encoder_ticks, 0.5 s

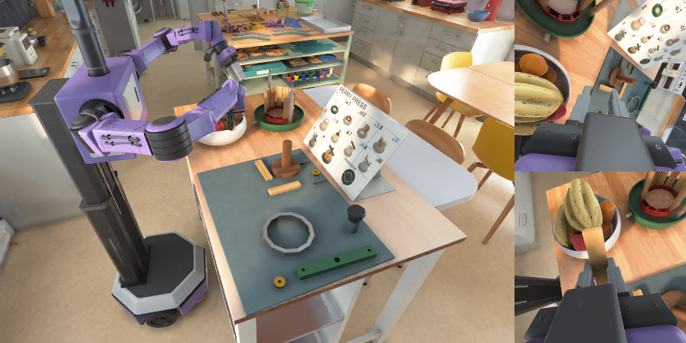R joints 106 42 76 108 -39 -53 -25, 471 11 1122, 0 70 -71, 100 0 0, 26. L joints 104 62 96 115 -63 -83 110, 532 166 1201, 46 -35 -82, 37 -76 54, 34. Torso joints 828. Base. Camera 401 -1021 1674, 13 76 -64, 98 -18 -1
3258,2530,2913,3274,1603,1443,1765,26,3231,2751,3138,3355,1332,1108,3297,34,828,0,0,2048

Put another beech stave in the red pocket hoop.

3254,2529,2915,3275,1600,1452,1761,1,3153,2825,3186,3481,1346,1332,3048,34,828,0,0,2048
